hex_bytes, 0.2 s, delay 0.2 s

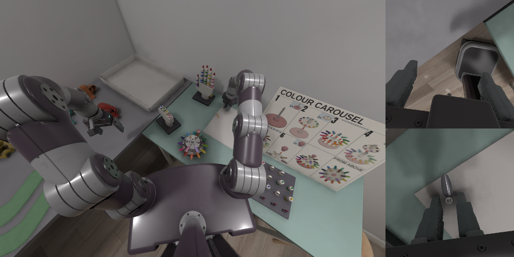R 243 726 593, 0 100 0, 54 0 -84, 23. L -409 561 316, 0 100 1, 99 0 14, 94. Base. Camera 744, 0 86 50, 100 0 0

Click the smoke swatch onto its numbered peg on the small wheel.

7EB7FA7CB80580481CFF3800800800800800800000800800800
